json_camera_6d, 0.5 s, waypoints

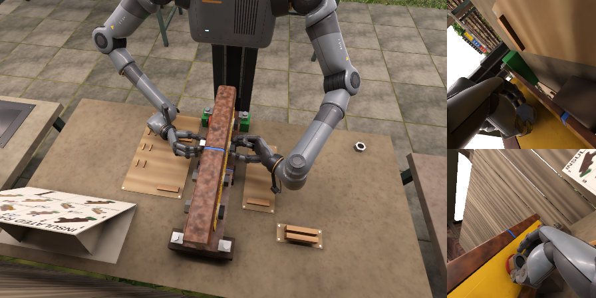R -85 -16 801, 99 14 -8, -15 67 -73, 37, tips 17 19 123, 26 72 125, 6 73 124, -13 40 66. L 40 -3 795, -99 -13 8, -15 70 -69, 38, tips 16 -19 124, 26 -74 124, 6 -73 125, -13 -40 67. Base. Camera 795, 0 -51 -86
{"right": {"position": [-0.085, -0.016, 0.801], "rotation": [0.047, -0.731, -0.680, -0.149, 0.668, -0.729], "gripper": 0.037, "thumb": [0.017, 0.019, 0.123], "index": [0.026, 0.072, 0.125], "middle": [0.006, 0.073, 0.124], "ring": [-0.013, 0.040, 0.066]}, "left": {"position": [0.040, -0.003, 0.795], "rotation": [-0.034, 0.698, 0.715, -0.147, 0.704, -0.695], "gripper": 0.038, "thumb": [0.016, -0.019, 0.124], "index": [0.026, -0.074, 0.124], "middle": [0.006, -0.073, 0.125], "ring": [-0.013, -0.040, 0.067]}, "base": [0.000, 0.000, 0.000]}

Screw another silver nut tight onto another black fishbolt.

{"right": {"position": [-0.083, -0.016, 0.801], "rotation": [0.035, -0.686, -0.727, -0.153, 0.715, -0.682], "gripper": 0.030, "thumb": [0.017, 0.027, 0.122], "index": [0.026, 0.066, 0.124], "middle": [0.006, 0.067, 0.124], "ring": [-0.013, 0.040, 0.067]}, "left": {"position": [0.040, -0.003, 0.795], "rotation": [-0.038, 0.740, 0.671, -0.145, 0.661, -0.737], "gripper": 0.032, "thumb": [0.016, -0.018, 0.124], "index": [0.026, -0.067, 0.124], "middle": [0.006, -0.065, 0.125], "ring": [-0.013, -0.040, 0.066]}, "base": [0.000, 0.000, 0.000]}
